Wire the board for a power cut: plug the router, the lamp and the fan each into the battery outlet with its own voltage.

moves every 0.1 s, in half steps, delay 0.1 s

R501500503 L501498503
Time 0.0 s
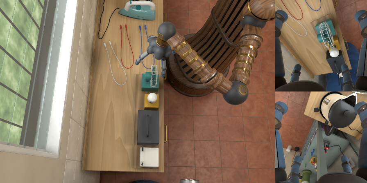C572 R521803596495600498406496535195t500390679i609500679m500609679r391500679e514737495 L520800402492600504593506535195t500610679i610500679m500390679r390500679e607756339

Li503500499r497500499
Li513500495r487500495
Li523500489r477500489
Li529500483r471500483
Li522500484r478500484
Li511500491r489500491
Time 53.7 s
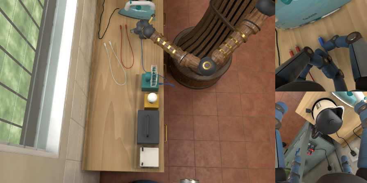C572 R510803585496600497401496511195t500390679i609500679m500609679r391500679e528737486 L499881500481578560595500530023t500521662i473500616m500479663r509500648e596814397

L500528515r507500493e495514515
L503524511r507500493e498514512
L502516507r507500493
L503508503r507500493
L504502501r507500492
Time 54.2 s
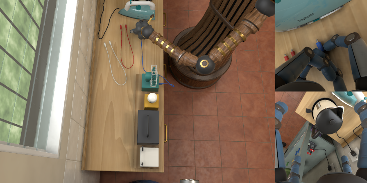C572 R510803585496600497401496511195t500390679i609500679m500609679r391500679e528737486 L499888504482578560596500529023t500522662i473500611m500479663r515500643e594816400

Lr507500491
hold
Lt500500501
Lr507500491
hold
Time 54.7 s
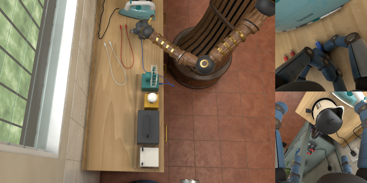C572 R510803585496600497401496511195t500390679i609500679m500609679r391500679e528737486 L499888504482578560596500529023t500521662i474500611m500479662r516500643e594816400

L501498503
L503498505
hold
L502498501
hold
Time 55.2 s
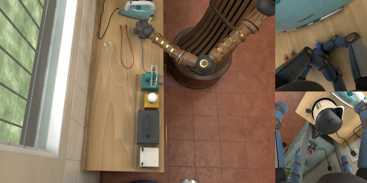C572 R510803585496600497401496511195t500390679i609500679m500609679r391500679e528737486 L499888504482578560596500529022t500521663i474500611m500479662r516500642e594816401

hold
hold
hold
L503498499
hold
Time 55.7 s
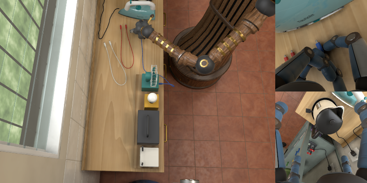C572 R510803585496600497401496511195t500390679i609500679m500609679r391500679e528737486 L498888504482578560596500529022t500521663i474500611m500479662r516500642e594816401

hold
Lt500503504m500506501
Lt500502503
Lt500491499m500510493
Lt500492503m500510492
Lt500485494m500510492
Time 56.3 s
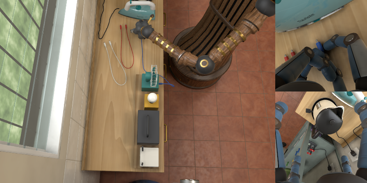C572 R510803585496600497401496511195t500390679i609500679m500609679r391500679e528737486 L499888504482578560596500529015t500520665i474500611m500485662r516500642e594816400

Lt500483489m500509492
Lt500483489m501509492
Lt500483489
Lt500483489m502512491
L503502499t500483488
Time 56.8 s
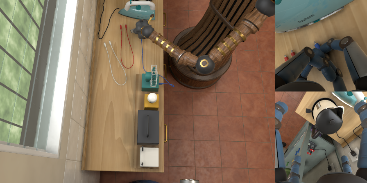C572 R510803585496600497401496511195t500390679i609500679m500609679r391500679e528737486 L499888504482578560596500529006t500510664i474500611m498484660r516500642e594816400

Lt500483488
hold
Lt500483488
hold
hold
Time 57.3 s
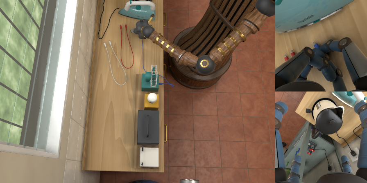C572 R510803585496600497401496511195t500390679i609500679m500609679r391500679e528737486 L499887504482578560596500529005t500506665i474500611m498482662r516500642e594816400

L500508500
L499510502
L499512502
hold
hold
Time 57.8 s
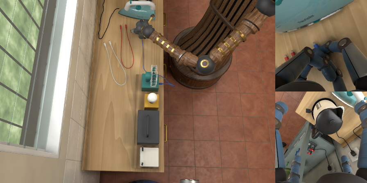C572 R511803585496600497401496511195t500390679i609500679m500609679r391500679e529737486 L499887504482578560596500529005t500505665i474500611m498481662r516500642e594816400

hold
L500502500
L500496500
L500488500
L502480501
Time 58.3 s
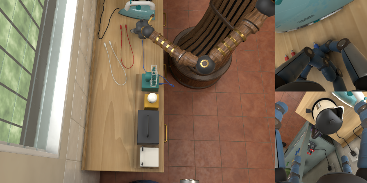C572 R510803585496600497401496511195t500390679i609500679m500609679r391500679e529737486 L499887504482578560596500529005t500505666i474500611m498481662r516500642e594816400

L502470501
L502470501e495484494
hold
L503494499
hold
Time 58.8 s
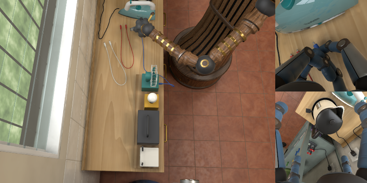C572 R510803585496600497401496511195t500390679i609500679m500609679r391500679e528737486 L499882504482578560596500529004t500504666i474500611m498480663r516500642e593813399

hold
L514478496
L524456491500496500500
L536440478500488500500
L546434468498478499500e539466443
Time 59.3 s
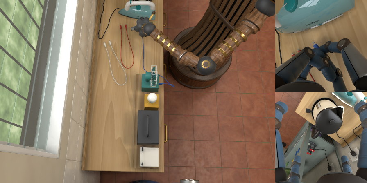C572 R510803585496600497401496511195t500390679i609500679m500609679r391500679e528737486 L501877503481578559595500531004t500504665i474500611m498480663r516500642e595811396

L551438459498470499500e546464439
L552448456498468499500e554474444
L551458451499468497500e556484450
L549464451499466497500e556490455
L550470449499466497500e559498460
